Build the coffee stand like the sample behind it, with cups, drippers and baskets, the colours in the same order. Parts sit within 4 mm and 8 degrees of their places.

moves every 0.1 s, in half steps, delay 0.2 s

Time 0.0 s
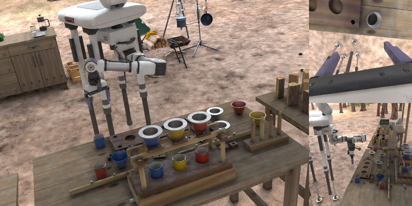C527 R400698657500600500422500438110e485662678

hold
R497500495
R495500488500502500472e498482500
R491516477e496472499
R488540466500504500500e491478496
R484566457500504500500e482504489
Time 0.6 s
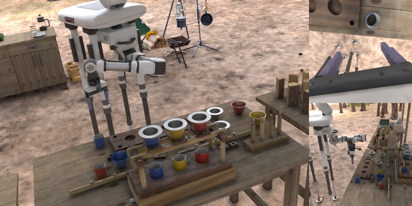C527 R399700655500600500421500438082e485659677

R481584450500506500500e481528487
R483588452
R486582457500504502500
R487572468498504501500
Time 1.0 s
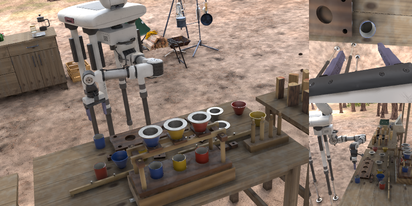C527 R395716645500600501419500441082e480663675

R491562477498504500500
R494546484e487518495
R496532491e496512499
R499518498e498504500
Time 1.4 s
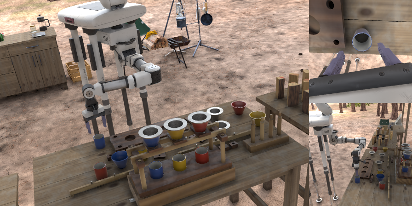C527 R393729639500600500418500443082e477670673

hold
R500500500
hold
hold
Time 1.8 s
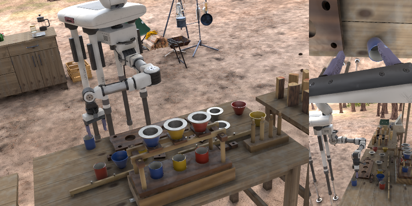C527 R393732639500600500418500443082e477671673

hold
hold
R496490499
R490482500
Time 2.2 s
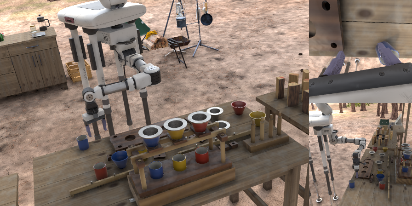C527 R393732639500600500418500443082e477671673

R473476502
R456478502
R440486502
R435500503
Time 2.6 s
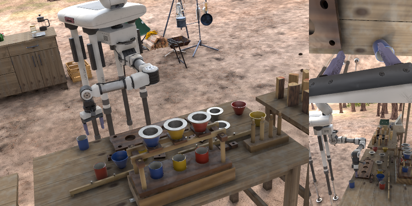C527 R387727639500600500418500443082e472669671

R444512503
R458520502
R475520502500500502500e483508496
R489518501e492504498
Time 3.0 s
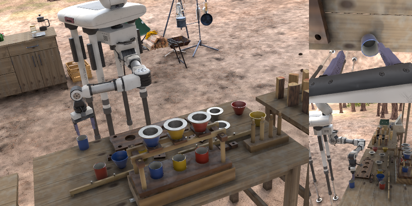C527 R376729640500600500418500443082e462670667

R498510500
hold
R500500500
hold
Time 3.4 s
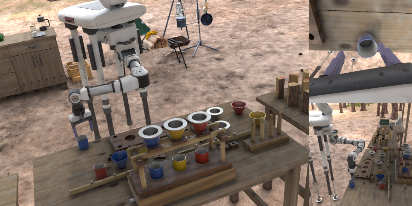C527 R374731640499600500418499443082e461671667

hold
R496492499
R490488500
R479492501
R475500502
R479506503502500500500
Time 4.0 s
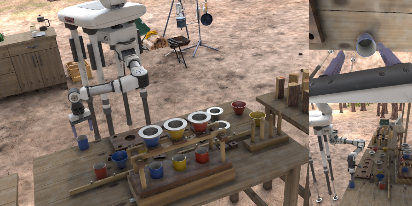C527 R373730640499600500418499443082e459671667

R487510501
R496508499
hold
hold
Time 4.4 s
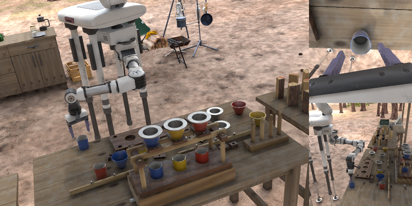C527 R369731640499600501418500443082e456672666

hold
R500506500
R500514500499500498500
R500524502
R500530502
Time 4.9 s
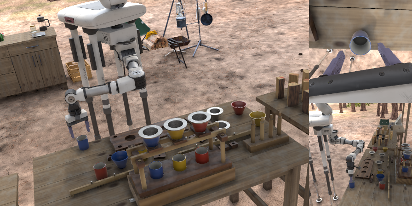C527 R369732640499600501418500443082e456672666

R500536500e501514502
R500540500e501514502
R500538500e500516502
R500536500e498516501
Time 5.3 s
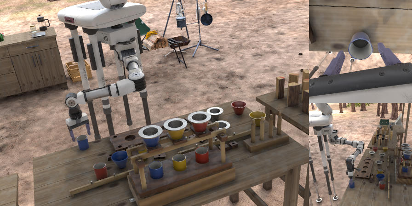C527 R369739640500600500418500443082e455675666

R500526500
R500516500500500500471
R500508500
hold
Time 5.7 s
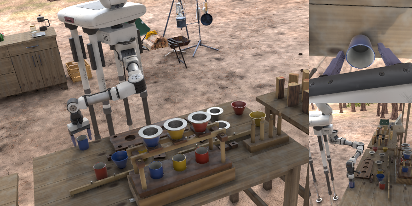C527 R369746640500600500418500443082e455678667

hold
hold
hold
hold
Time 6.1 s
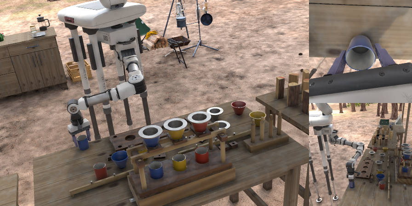C527 R369746640500600500418500443058e455678667

R504488501
R508474500
R527460500
R549452504
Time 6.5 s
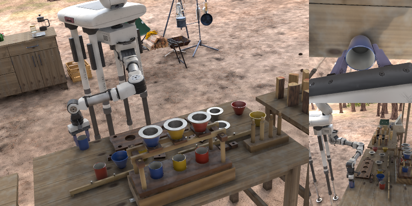C527 R369745640500600500418500443058e456677667

R575450506e574472518
R593454507e586468526
R605462508e596476536
R609470509e596486544
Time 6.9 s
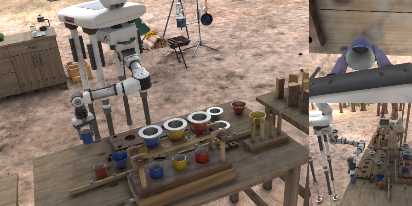C527 R382735641500600500418499443058e470672670

R611478509e594488552
R611486509e591492558
R612492507e582492560
R612498507e579494565
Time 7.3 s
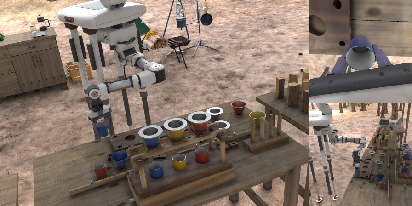C527 R405729643500600500418499443058e490669681

R603506507
R589518508
R563532505
R541538502500498500500
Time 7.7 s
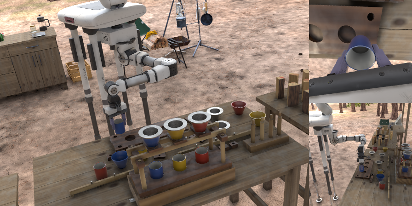C527 R428730644500600500418500443058e505670695

R518536500
R506526501
R500512500
R500504500
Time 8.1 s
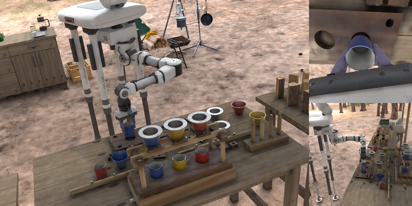C527 R435737645500600500418500442058e508674699

hold
hold
R498500500
R498502500
R499504498e495496495
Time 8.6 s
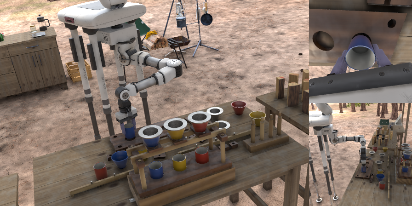C527 R436738645500600500418500442058e508674699

R499506498e495496495
R499506498
R498508500
R500510500500500498500
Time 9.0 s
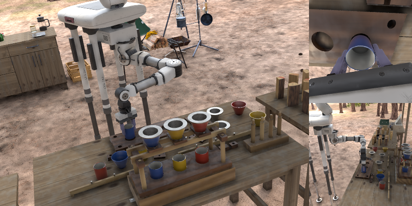C527 R435739645500600500418500442058e508674698

R500510500
R500510500
R500510500
R500510500
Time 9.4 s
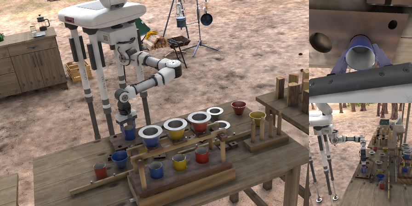C527 R435741644501600500418501442058e507675698

R500510500
R500512500
R500512500
R500510500
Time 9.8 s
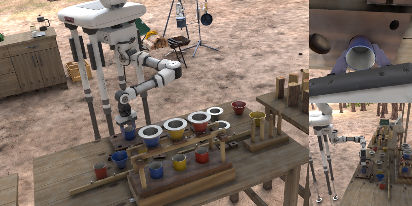C527 R435744645501600500418501442058e507676698

hold
hold
R500500500
hold
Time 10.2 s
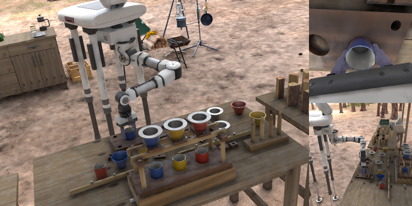C527 R435745644500600500418500442058e507677698

hold
hold
R500500500500500500518
hold
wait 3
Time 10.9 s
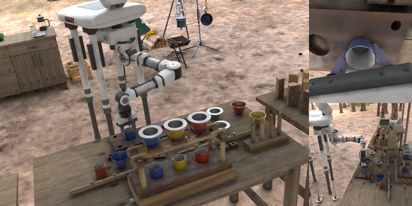C527 R435745644501600500418500442071e507677698

hold
R500496500
R500486500
R500470500
R503450497
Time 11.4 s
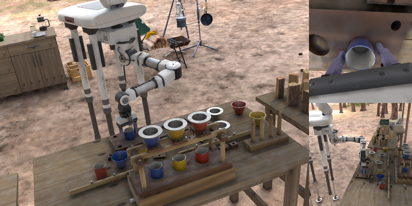C527 R435744644501600500418501442076e507676698

R509436482500498500506
R517432455500492502500e496462491
R528440429500488500500
R537454410500486500500
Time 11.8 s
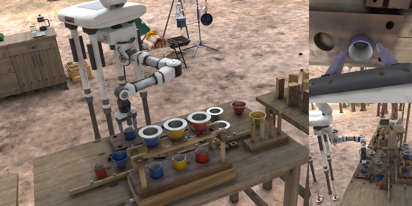C527 R436733642500600500419500441076e507670697

R541470401500484500500
R544484398500482500500e467486465
R542496399500484500500e464492464
R538508406498486500500e458502461
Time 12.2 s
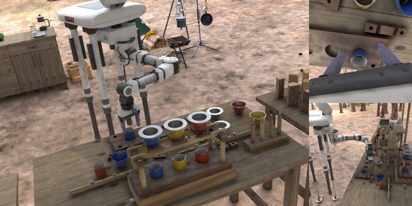C527 R444724622500600501426500433082e501666690

R532520419498488500500e464508470
R525532440498490500500
R516536461498494500500
R509530480498496500500
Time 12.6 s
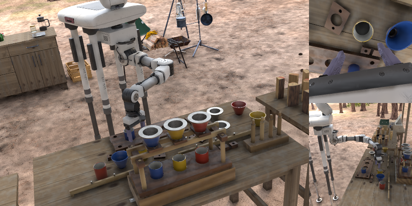C527 R452727604499600501433500426082e493668683

R504524493
hold
hold
hold
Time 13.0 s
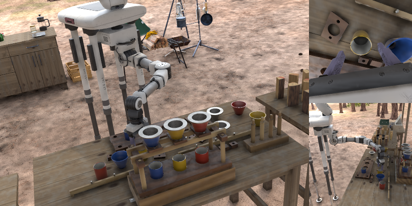C527 R453732600499600500435499424082e491671682

R500506500
R498512500
R498522500
R498530500
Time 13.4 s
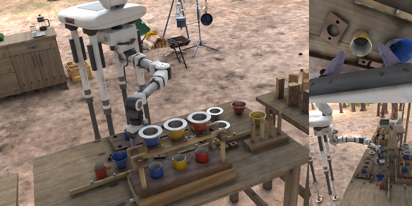C527 R453734600499600500435499424082e491671682

R498536500
R498538500
R500536500
R502532500
